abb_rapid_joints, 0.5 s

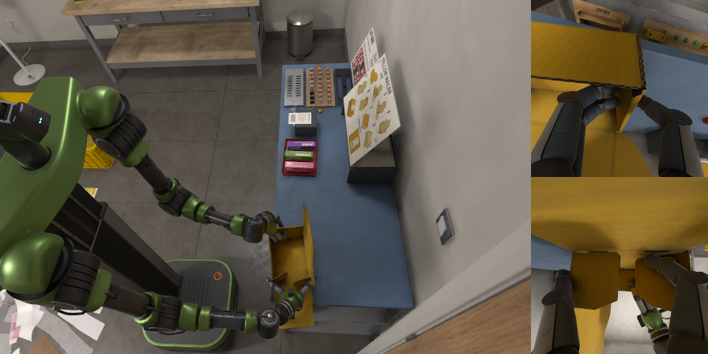R joints 1 10 70 -112 44 -21, 596 -42 830, 5 81 -58, -99 -2 -11, 126, tips 0 -81 144, 12 42 146, -12 100 130. L joints -22 4 94 -46 -95 -57, 552 144 849, 46 3 -89, -11 99 -3, 10, tips 0 21 142, 12 -7 141, -12 -6 140. Torso joints 668. Base. Camera 619 -425 2155, -10 54 -83, 100 4 -9
T_ROB_R: MoveAbsJ [0.7,10.3,69.7,-111.5,43.7,-20.6], vmax, fine, tool0;
T_ROB_R: g_MoveTo 126.1;
T_ROB_R: Set_thumb [0.0,-80.5,143.9];
T_ROB_R: Set_index [11.5,41.9,146.0];
T_ROB_R: Set_middle [-11.5,100.1,130.5];
T_ROB_L: MoveAbsJ [-22.1,3.9,94.2,-46.1,-94.8,-56.8], vmax, fine, tool0;
T_ROB_L: g_MoveTo 10.0;
T_ROB_L: Set_thumb [0.0,20.6,141.9];
T_ROB_L: Set_index [11.5,-7.4,140.9];
T_ROB_L: Set_middle [-11.5,-5.8,140.4];
Set_torso [667.6];
Set_base [0.0,0.0,0.0];

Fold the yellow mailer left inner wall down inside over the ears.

T_ROB_R: MoveAbsJ [0.2,10.0,68.6,-109.1,42.5,-25.0], vmax, fine, tool0;
T_ROB_R: g_MoveTo 119.3;
T_ROB_R: Set_thumb [0.0,-75.5,146.7];
T_ROB_R: Set_index [11.5,40.9,147.3];
T_ROB_R: Set_middle [-11.5,98.0,132.3];
T_ROB_L: MoveAbsJ [-20.7,3.2,93.4,-44.9,-92.7,-56.8], vmax, fine, tool0;
T_ROB_L: g_MoveTo 0.0;
T_ROB_L: Set_thumb [0.0,-3.3,133.6];
T_ROB_L: Set_index [11.5,1.4,138.8];
T_ROB_L: Set_middle [-11.5,2.2,138.8];
Set_torso [666.4];
Set_base [0.0,-0.2,-0.1];
